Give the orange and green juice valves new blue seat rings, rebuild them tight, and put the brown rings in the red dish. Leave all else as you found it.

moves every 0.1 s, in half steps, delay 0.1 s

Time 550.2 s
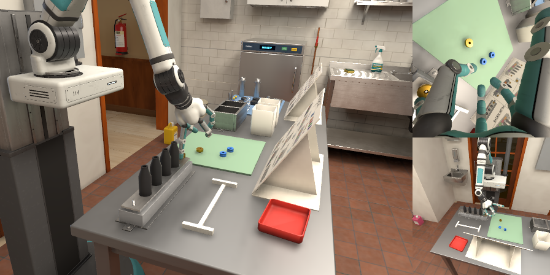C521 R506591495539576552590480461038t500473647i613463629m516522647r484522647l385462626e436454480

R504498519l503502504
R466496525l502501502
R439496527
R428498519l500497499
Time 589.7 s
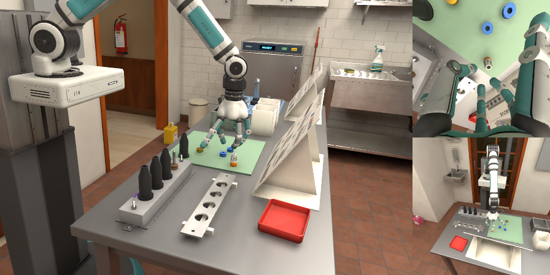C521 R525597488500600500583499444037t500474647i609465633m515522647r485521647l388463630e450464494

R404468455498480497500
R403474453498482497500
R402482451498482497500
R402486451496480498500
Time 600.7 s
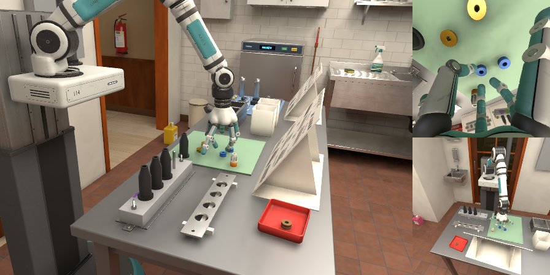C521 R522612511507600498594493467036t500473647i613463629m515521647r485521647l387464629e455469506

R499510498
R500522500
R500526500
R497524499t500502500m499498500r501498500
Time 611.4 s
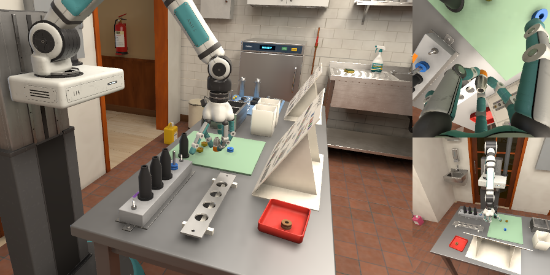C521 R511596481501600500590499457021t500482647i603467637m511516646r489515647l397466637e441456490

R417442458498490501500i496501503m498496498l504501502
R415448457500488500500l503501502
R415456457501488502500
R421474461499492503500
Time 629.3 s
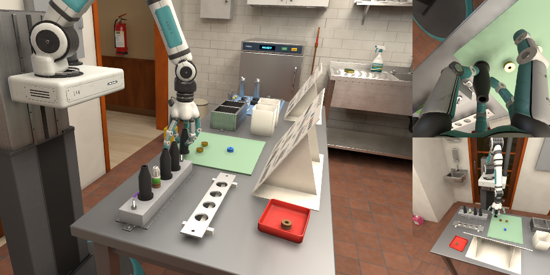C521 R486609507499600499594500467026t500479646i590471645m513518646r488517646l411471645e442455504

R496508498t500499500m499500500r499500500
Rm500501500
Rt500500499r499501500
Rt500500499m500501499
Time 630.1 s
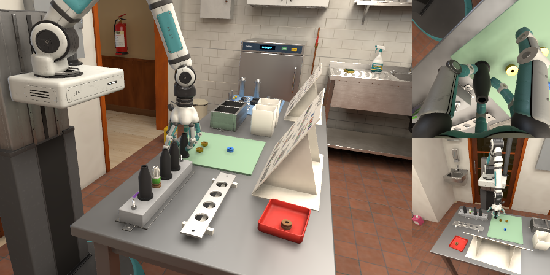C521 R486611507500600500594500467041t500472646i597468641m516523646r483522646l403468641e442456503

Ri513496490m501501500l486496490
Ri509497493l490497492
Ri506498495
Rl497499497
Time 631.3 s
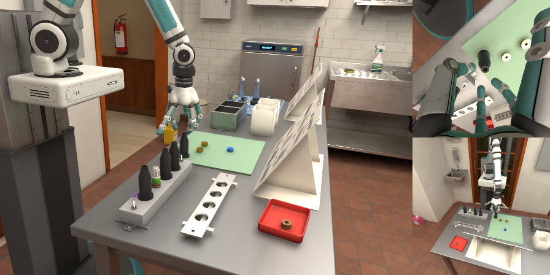C521 R485592503500600500594500467044t500470646i612464630m517524646r482524647l387463629e428446501

R476470400t500504499i496501503m498497499r503497499l503501502
R475478394t500501500i501500500m499499500r501499500l500499500
R474484392t500501500i501500499r501499500l500500499
R474486392t500499501m500501501l498499498
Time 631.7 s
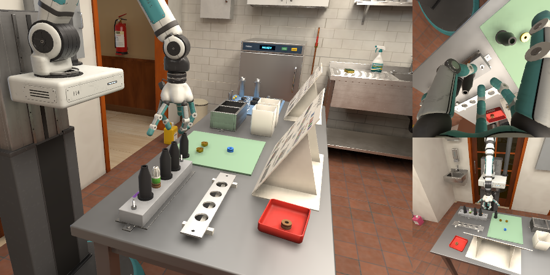C521 R480585478500600501594500467038t500473646i612464630m516522646r484522646l388463630e419442491

R474490392t500501500m500499500
R474494392t500504499i497501503m498497499r502497499l503501503
R474500392t500501500i501500500m500499500r500499500l500500501
R476506391r499500500
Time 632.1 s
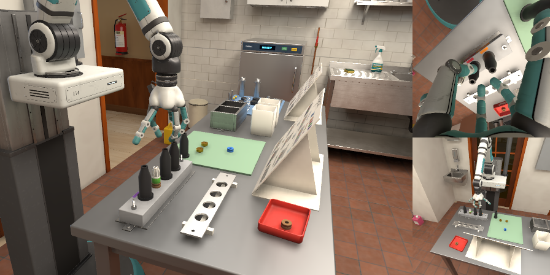C521 R476584458500600501594500467035t500475646i611464631m515521646r485521646l389464630e417442485

R478520399r499501501
R481544421
R486564445l498500498
R494576474
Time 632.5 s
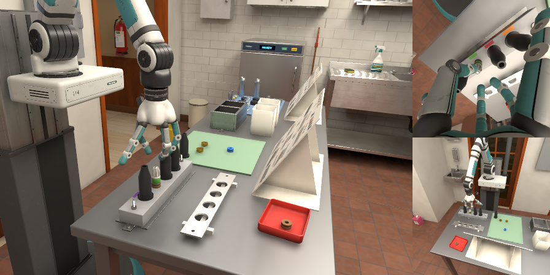C521 R472591439500600501594500467037t500474646i613464629m516521647r484521647l389464631e420446475

R496572493
R498552501
R498530504t500502500m498498500r502497500l498499498
R498514501t500504500m497496500r504495500
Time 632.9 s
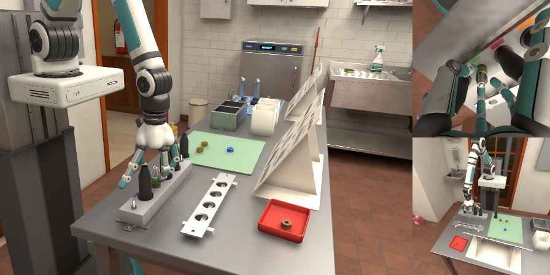C521 R471605437500600500594500467036t500474646i613464629m516521647r484521647l389464631e429454467

R498506501t500504500m497496500
Rt500504500m497496500r504495499
Rt500504500m497496500r504495499
Rt500504500m497496500r503495500
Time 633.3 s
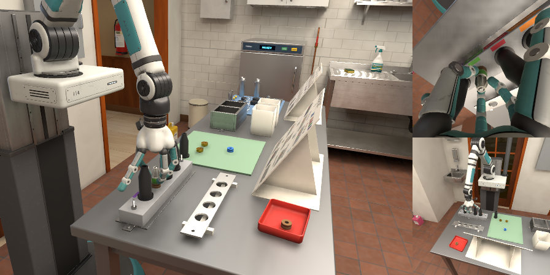C521 R471606437500600500594500467024t500479646i613464629m512517647r489515647l388464630e430454466

R497498499t500504500m497496500r503496500
R497492499t500501499m499499499r501499499
R497476499t500504498i498500502m498497498r502497498l501500500
R498456501t500505497i495501504m497497497r503497497l503501503
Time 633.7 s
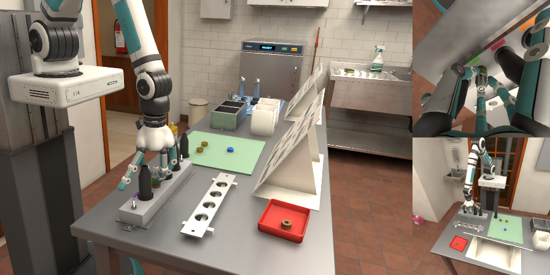C521 R471604437500600500594500467021t500480647i613464629m511515647r490514647l389464631e429453467

R498438501i494502505m497496498l504501504
R504428507i494502505l503501503
R520426518i494502505m498496498l503501502
R540438537500502500500i494502505r502497498l503501502
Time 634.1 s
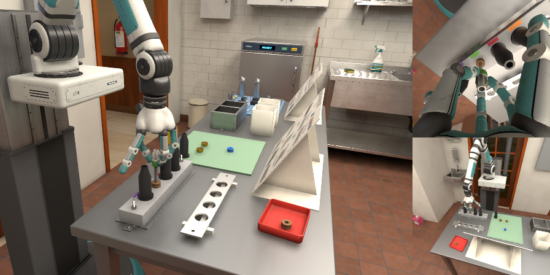C521 R472591438500600500594500467020t500481646i606466635m511515647r490513646l393465634e423448472

R563466556500504500500
R578494570502508499500
R582512572502512499500
R579520572500514500500i500500499l496499497
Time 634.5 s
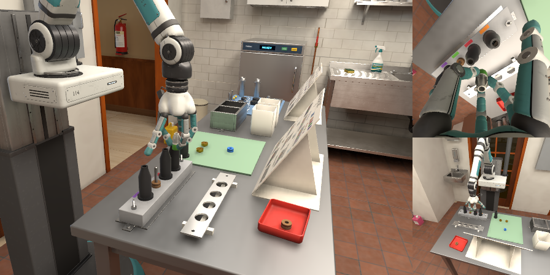C521 R489586453500600499592500461020t500481646i601467639m511515647r490513646l400467640e427447480

R579526572502514499500
R579530572502512499500i499500500r502497499
R578532570502512499500i497501502
R577534568501512497500
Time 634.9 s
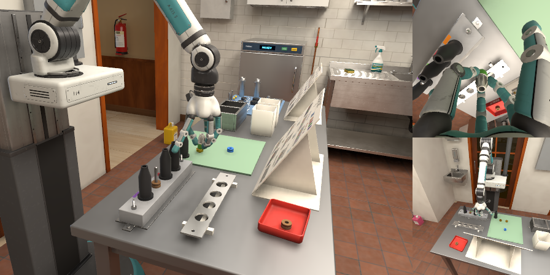C521 R505592467499600500589500453020t500481646i601467639m511515647r490513646l399467639e436453484

R575538568501514497500
R574544566502514499500
R573550564502510499500
R566556556501506497500
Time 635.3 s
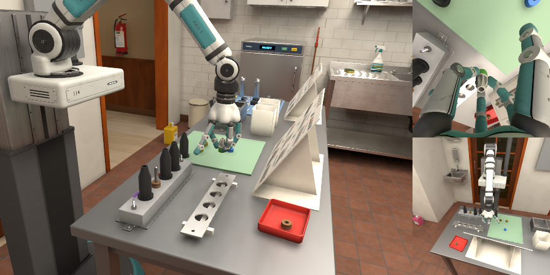C521 R523602483499600500583501444020t500481646i598468641m511515647r490513647l399467639e453467491

R549562543
R531560528
R513546511
R501528502t500503499m499498499r501498499l498499499
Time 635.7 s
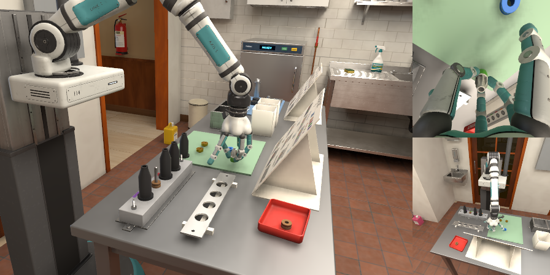C521 R531614491499600500582500443020t500481646i598468641m511515647r490513647l399467639e460477495

R496512498t500501500m500499500r500499500l499500500
R496504498t500499500m500501500r500501500
Rm501501500r500501500l501500501
Rt500499500r499501500
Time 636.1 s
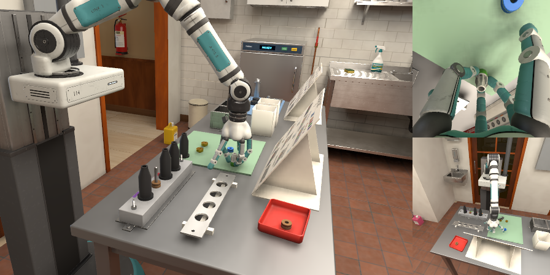C521 R531617490500600500582500443022t500480647i598468641m511516647r490514647l398467639e461480495

Rt500499500m501501500r499501500
Rt500496500m502503500r497503500
Rt500494500i507498495m504505500r495507500l494498496
Ri511496492l492498494
Rt500498500i511496492l491497492
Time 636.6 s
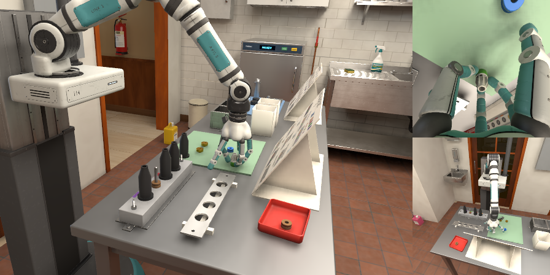C521 R531617490500600500582500443029t500476647i599468640m513518647r487517647l398467638e461480495

Ri509497493r499502500l493498494
Rl495498495
R497492499i503499497
R497474499
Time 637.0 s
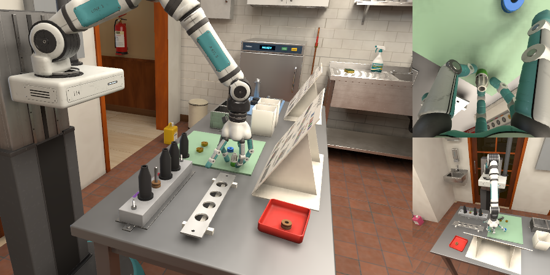C521 R531617490500600500582500443037t500474647i611464631m515521647r485521647l388464630e461480495

R497456499l497499497
R497446499i503499498l497499498
R490442492
R469446474i502500498l498499498
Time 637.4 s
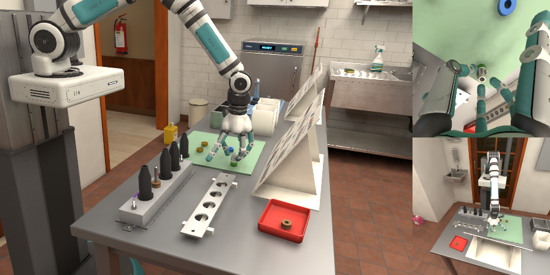C521 R531609490501600500582499443037t500474647i611464631m516521647r485521647l389464631e458474495

R445454454500498500500i501500499
R429458438500494500500l499500499
R423458432499490498500
R419460429498488497500
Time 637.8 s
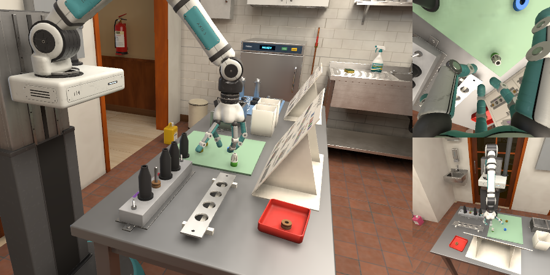C521 R521599482501600500584499445037t500474647i613464629m516521647r485521647l387463629e450463491

R416462429496486498500
R416464429497488499500
R417466430499488498500
R416468429499488498500
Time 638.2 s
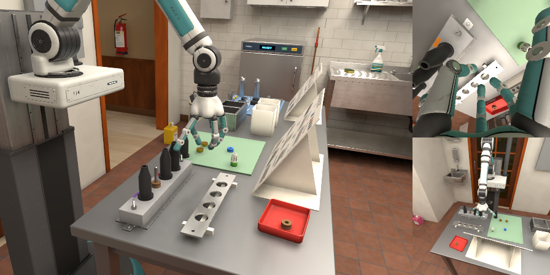C521 R502590464504600499589496454037t500474647i613464629m516521647r485521647l387463629e432450484

R415470427497488499500
R415476427496484498500
R415486427498484497500
R418506428
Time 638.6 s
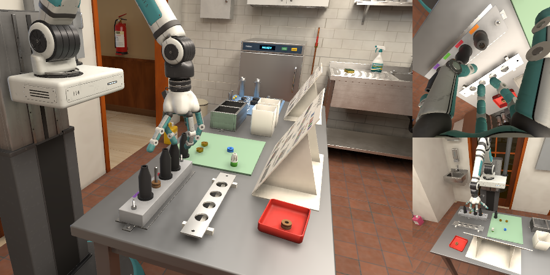C521 R484585449507600498593493465037t500474647i613464629m516521647r485521647l387463629e420444480

R429528438498498501500
R453558460
R478580483
R494586494
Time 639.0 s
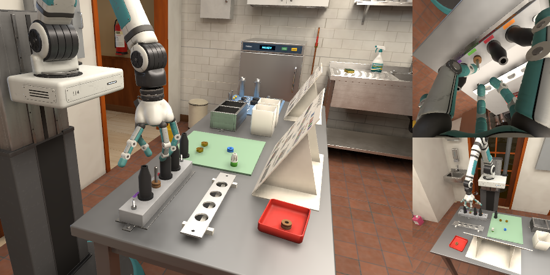C521 R471594438507600498594493467037t500474647i613464629m516521647r485521647l387463629e422448471

R499578498
R497556502
R497534502t500503500m498498500r502498500
R497516499t500505500m497496500r503496500
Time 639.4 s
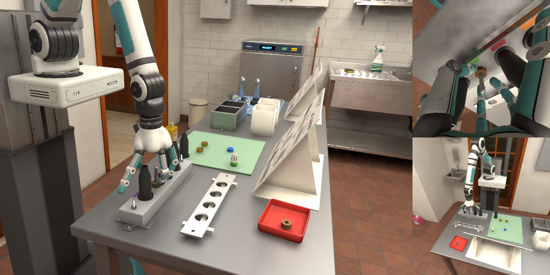C521 R471608437506600498594493467037t500474647i613464629m516521647r485521647l387463629e429454466

R497506499t500505500m497495500r503496500
Rt500505500m496495500r503495500
Rt500505500m496495500r503495500
Rt500505500m496495500r503495500
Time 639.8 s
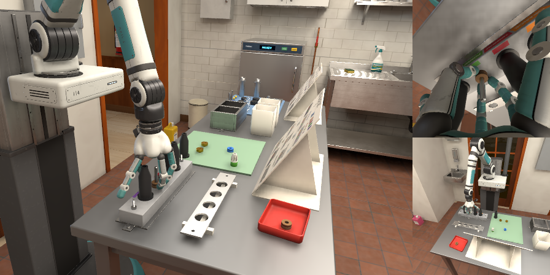C521 R471610437507600498594493467026t500479647i613464629m512517647r488517647l387463629e431456465

Rt500500499m499499499r502497499
R500494500t500503498i498500502m498497497r502498498l502501502
R500478500i496501504l504501504
R498458501i495502504l505501504
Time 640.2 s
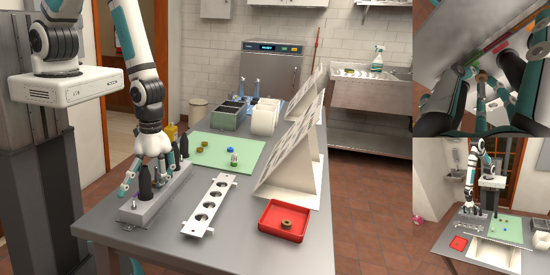C521 R471610437507600498594493467023t500480647i613463629m511516647r489515647l387464629e431456465

R496440500i496501503m499498499r501499499l505501504
R500430500
R503424498i498501502m499497499l502501502
R519428493
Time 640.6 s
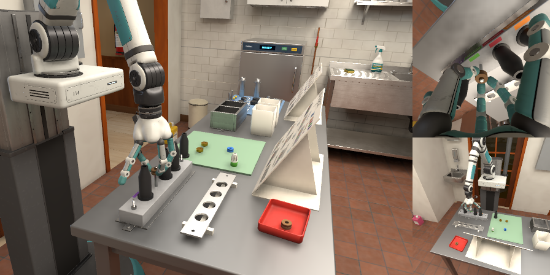C521 R471596437507600497594493467023t500480647i608465633m511516647r489515647l393465634e421447472

R554444485
R577466480500496500500
R578488479499486498500
R572504481495474496500
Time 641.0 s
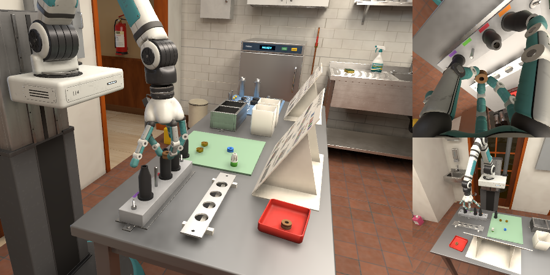C521 R481586435507600497594493468022t500480647i606466635m511515647r489515647l394466635e422447474

R574512480494468494500
R583518479494466494500
R592524476494466494500
R599530474494468494500
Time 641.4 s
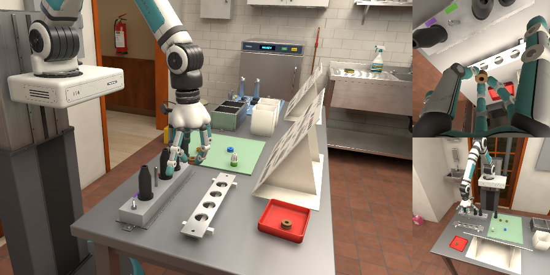C521 R502589430511599496599489493022t500480647i606466635m511515647r489515647l394466635e435457469

R599532474494472494500
R599532474494472494500
R598532473494472494500
R599532472496474493500
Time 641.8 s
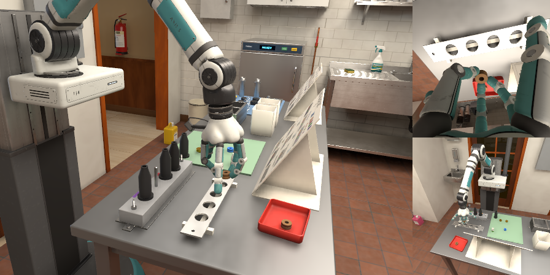C521 R521596425514599495598487513022t500480647i606466635m511515647r489515647l394466635e444467466

R600532473496474493500
R597530475494474494500
R588528476494476494500
R574524480496480493500
